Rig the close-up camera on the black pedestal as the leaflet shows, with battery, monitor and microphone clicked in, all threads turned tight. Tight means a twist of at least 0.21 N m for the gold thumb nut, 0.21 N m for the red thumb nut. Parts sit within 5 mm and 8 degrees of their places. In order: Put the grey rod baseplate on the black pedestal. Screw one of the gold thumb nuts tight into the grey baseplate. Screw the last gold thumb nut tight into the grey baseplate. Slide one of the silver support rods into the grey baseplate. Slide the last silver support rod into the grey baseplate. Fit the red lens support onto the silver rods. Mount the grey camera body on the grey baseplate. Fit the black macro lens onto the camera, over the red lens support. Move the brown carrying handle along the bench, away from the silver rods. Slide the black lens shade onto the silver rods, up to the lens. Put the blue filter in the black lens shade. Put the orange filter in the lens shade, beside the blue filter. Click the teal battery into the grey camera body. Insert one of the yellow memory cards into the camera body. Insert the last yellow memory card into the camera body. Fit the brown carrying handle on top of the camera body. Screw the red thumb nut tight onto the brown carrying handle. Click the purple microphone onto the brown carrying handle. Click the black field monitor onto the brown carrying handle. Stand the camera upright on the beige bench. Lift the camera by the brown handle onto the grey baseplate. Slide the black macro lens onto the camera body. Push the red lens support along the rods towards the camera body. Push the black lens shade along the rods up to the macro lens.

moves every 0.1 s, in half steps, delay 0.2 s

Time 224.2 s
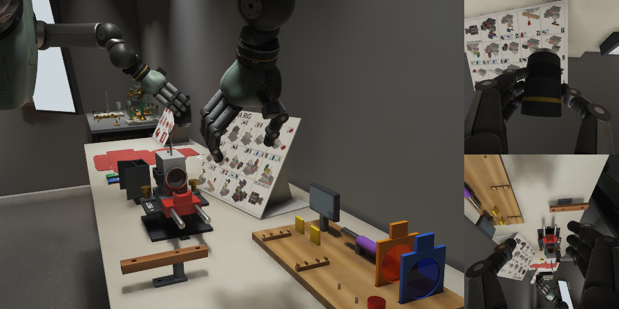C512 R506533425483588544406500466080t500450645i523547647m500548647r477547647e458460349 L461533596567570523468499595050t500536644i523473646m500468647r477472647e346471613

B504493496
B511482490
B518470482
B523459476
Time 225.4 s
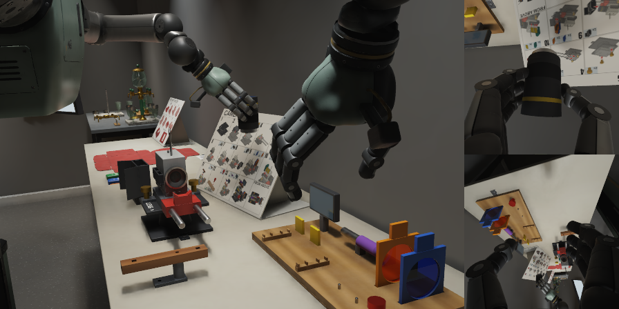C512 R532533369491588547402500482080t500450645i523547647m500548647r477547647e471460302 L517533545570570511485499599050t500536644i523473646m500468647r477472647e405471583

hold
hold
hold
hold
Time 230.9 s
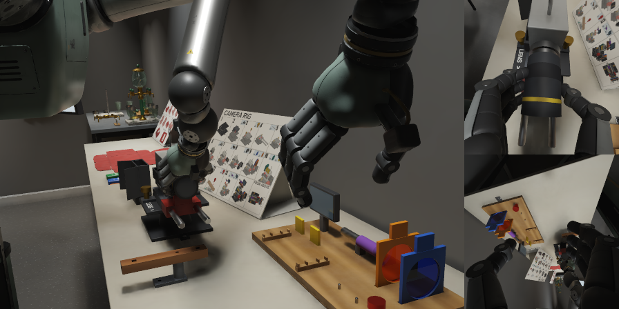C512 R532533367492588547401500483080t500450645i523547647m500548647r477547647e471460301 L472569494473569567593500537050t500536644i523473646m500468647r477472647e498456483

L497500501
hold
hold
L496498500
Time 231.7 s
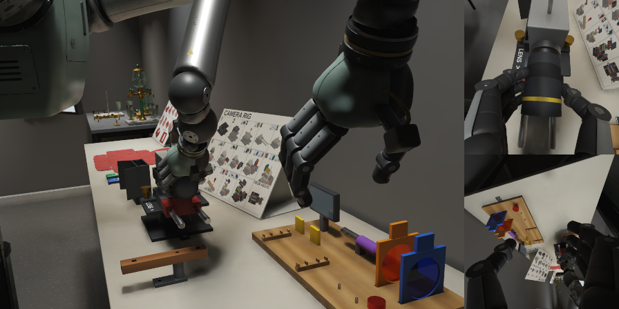C512 R532533367492588547401500483080t500450645i523547647m500548647r477547647e471460301 L471569494473569567593500537050t500536644i523473646m500468647r477472647e498456484

L497496501
L499496504
L498498506
L495500507
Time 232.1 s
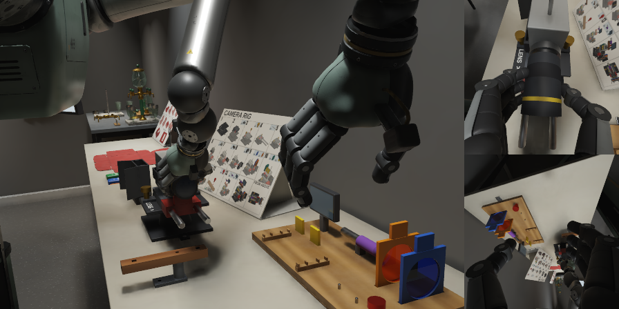C512 R532533367492588547401500483080t500450645i523547647m500548647r477547647e471460301 L471569495473570567593500537050t500536644i523473646m500468647r477472647e498456484

L494500510
L493498512
L494498510
L495498507
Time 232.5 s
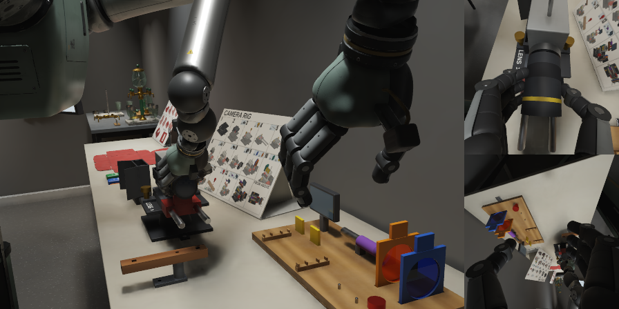C512 R532533367492588547401500483080t500450645i523547647m500548647r477547647e471460301 L471569496473569567593500537050t500536644i523473646m500468647r477472647e498456485

hold
hold
hold
L497498503
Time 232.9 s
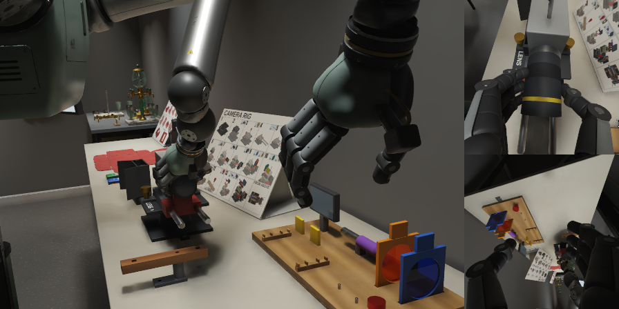C512 R532533367492588547401500483080t500450645i523547647m500548647r477547647e471460301 L470569497473570567593500537050t500536644i523473646m500468647r477472647e498456486

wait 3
L498498506500500500500t500471492i500515496m500519495r500518495
L497498507t500493499i500504499m500505499r500505499
Lt500501500i500499500m500499500r500499500
hold
Lt500499500i500499500m500499500r500499500
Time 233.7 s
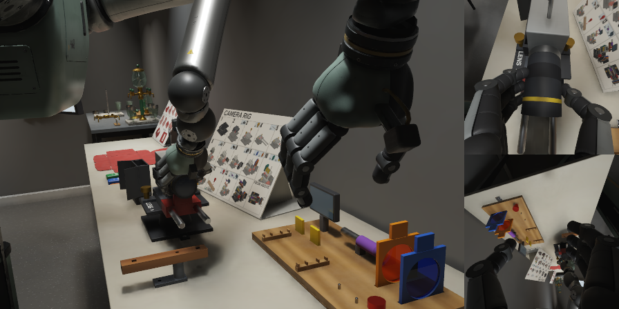C512 R532533367492588547401500483080t500450645i523547647m500548647r477547647e471460301 L471569497473570567593500537053t500538644i523472646m500467647r477471647e498456486

Lt500500499i500499500m500499500
Lt500503500i500496500m500496500r500497500
Lt500507500i500490500m500492500r500490500
L499496497t500510500i500486500m500491500r500485499
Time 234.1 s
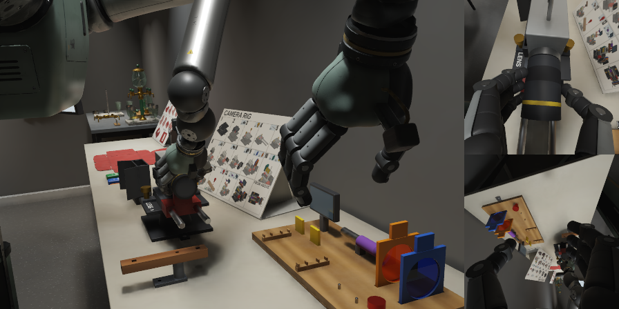C512 R532533367492588547401500483080t500450645i523547647m500548647r477547647e471460301 L470569497473569567593500537056t500540644i523471646m500465647r477468647e498456486

L501490492t500506501i500489500m500494500r500490500
L505482482t500502501
L507472477t500499500
L512456481494500498500t500498500r500501500
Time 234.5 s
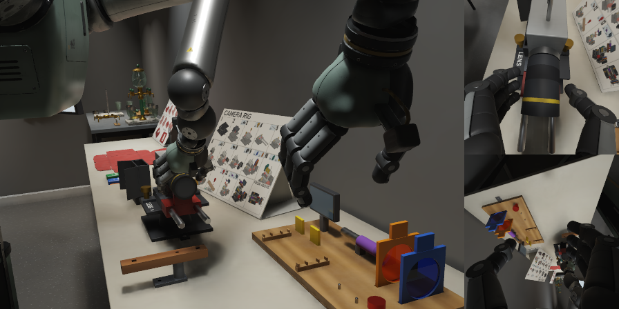C512 R532533367492588547401500483080t500450645i523547647m500548647r477547647e471460301 L471567495473569567593500537072t500547645i523458647m500458647r477456647e498454485

L517440489488500498500t500498500
L522422510478502496500
L526412533470502495500e452384614
L529416554460502493500e424378644
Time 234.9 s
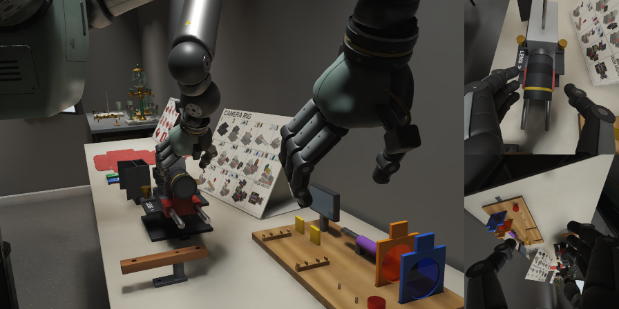C512 R532533366492588547401500483080t500450645i523547647m500548647r477547647e471460301 L476554492476576560593502536070t500545645i523457646m500457647r477457647e495440494

L533422566454504491500e395396674
L534438569450504490500e381440684
L536458569449504489500e371482680
L539472571449506487500
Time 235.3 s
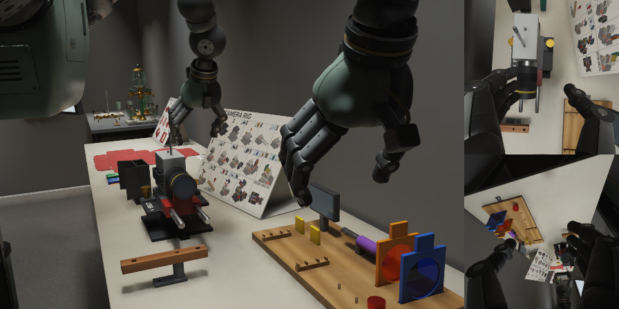C512 R532533367492588547401500483080t500450645i523547647m500548647r477547647e471460301 L484538505483593532595506532070t500545645i523457646m500457647r477457647e473419530

L541484573448506484500
L541494573446506484500
L540500575445506481500e378602612
L537502576448506480500e395624590
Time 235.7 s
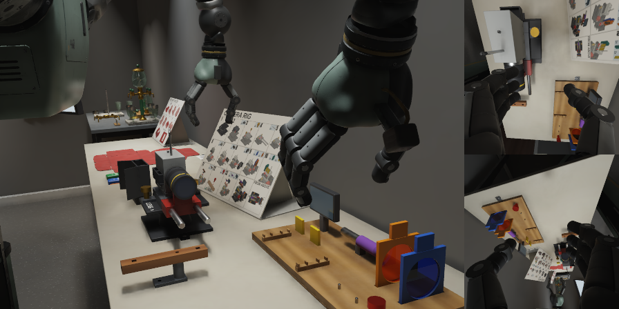C512 R532533367492588547401500483080t500450645i523547647m500548647r477547647e471460301 L494534520495600493597507525070t500545645i523457646m500457647r477457647e443428564

L531502572453506482500e423616561
L523502558463506486500e451582533
L515500538474504490500e475550516
L509500523486502492500e489528506
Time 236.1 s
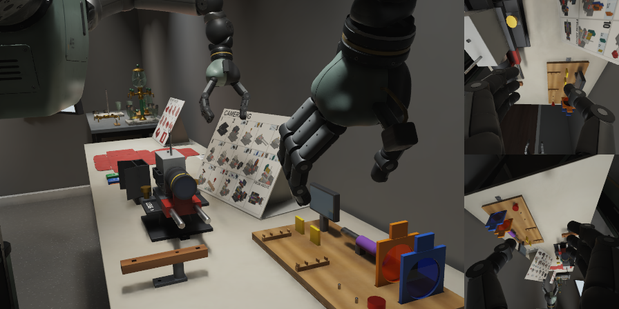C512 R532533367492588547401500483080t500450645i523547647m500548647r477547647e471460301 L501534535506591459598502519070t500545645i523457646m500457647r477457647e424451578

L505498510493500495500e494514504
L499498502
hold
hold
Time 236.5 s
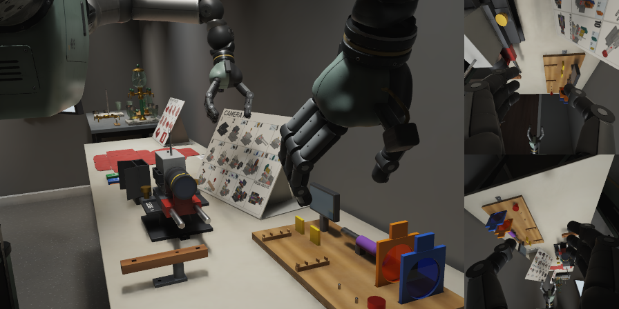C512 R532533367492588547401500483080t500450645i523547647m500548647r477547647e471460301 L503534538509587452598500519070t500545645i523457646m500457647r477457647e422456580

L498498499
B499501504
B495503516
B490506533
B485509548
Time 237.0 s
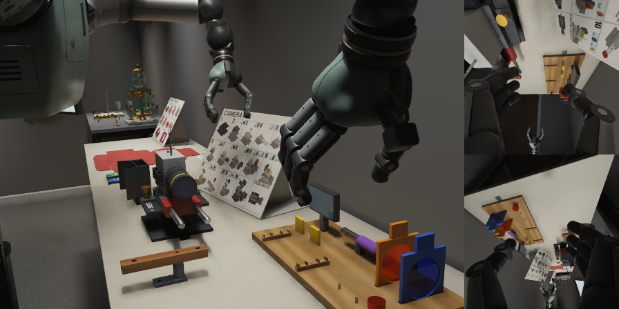C512 R533533368491588547402500482080t500450645i523547647m500548647r477547647e473460302 L502534539510588453598500520070t500545645i523457646m500457647r477457647e418456580

B482512559
B480513565
B480512565
B481511560
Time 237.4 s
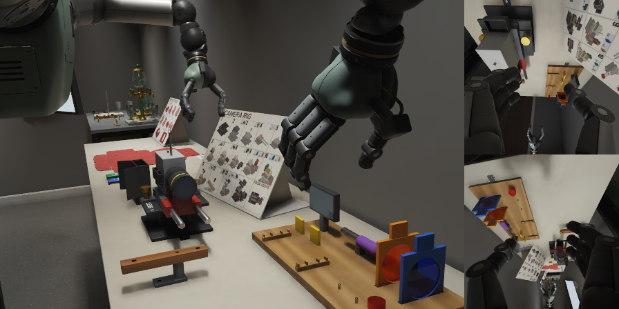C512 R534533391484588545406500467080t500450645i523547647m500548647r477547647e486460319 L476534556517588455594500534070t500545645i523457646m500457647r477457647e385456583

B485509550
B490506536
B495503519
hold
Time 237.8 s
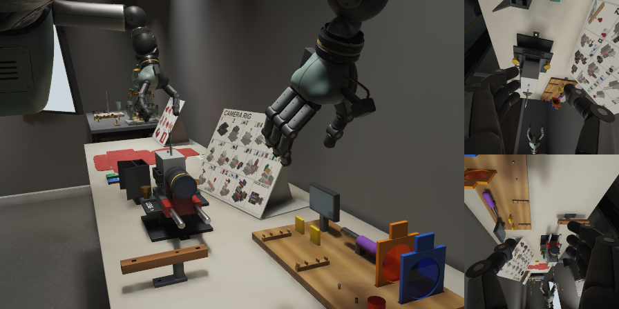C512 R530533417477588541413500451080t500450645i523547647m500548647r477547647e495460335 L446534569525587458587499550070t500545645i523457646m500457647r477457647e355456581

hold
hold
hold
hold
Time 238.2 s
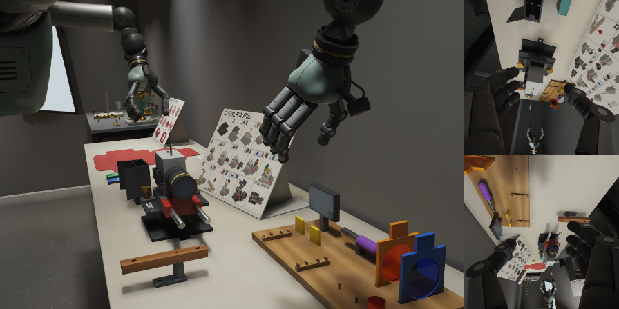C512 R530533420476588541413499450080t500450645i523547647m500548647r477547647e496460336 L444535570525588459586500551070t500545645i523457646m500457647r477457647e353456581

hold
hold
hold
R498500499t500502500
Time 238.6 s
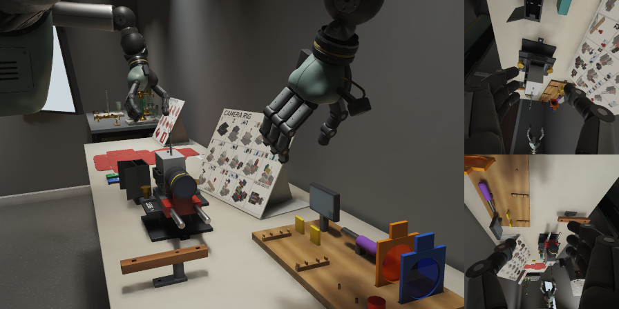C512 R530533419476588541413500450080t500450645i523547647m500548647r477547647e496460336 L443534570525588459586499551070t500545645i523457646m500457647r477457647e353456581

R490504502500496497500t500505500i500497500m500497500r500497500
R478512507499488492500t500506500i500496500m500496500r500495500
R457524516499478486500i500496500m500496500
R439538524496468480500i500496500m500496500r500496500
